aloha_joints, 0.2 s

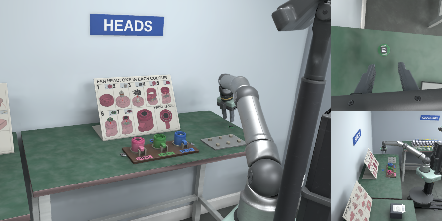R joints 52 59 4 39 -18 73 59, 472 -606 60, -7 -26 -96, -96 27 0, 41. Torso joints 381. Base. Camera -229 933 644, 56 -76 -32, -79 -61 6
[0.910, 1.038, 0.078, 0.688, -0.309, 1.270, 1.035, 0.37, 0.381, 0.000, 0.000, 0.000]

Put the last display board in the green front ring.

[0.929, 1.168, 0.071, 0.466, -0.312, 1.330, 0.964, 0.37, 0.381, 0.000, 0.000, 0.000]
